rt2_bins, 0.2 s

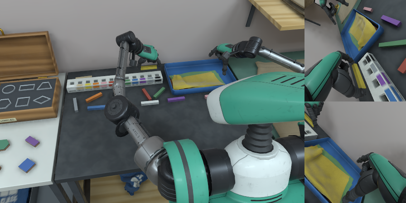R 652 -120 919, 21 6 -98, 94 26 22, 72, tips 15 -12 123, 15 106 124, 6 43 74, -10 40 66, -21 39 60. L 739 184 875, 34 0 -94, 3 100 1, 52, tips 15 -1 124, 15 -91 125, 6 -45 62, -10 -43 56, -22 -42 51. Base. Camera -183 343 1593, 69 -13 -72, -18 -98 1

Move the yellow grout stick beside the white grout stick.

0 128 128 128 128 128 128 66 128 128 128 128 128 128 128 128 128 128 128 128 128 128 128 109 130 129 128 131 135 157 128 128 128 128 128 128 128 128 128 128 128 128 128 128 128 128 128 128
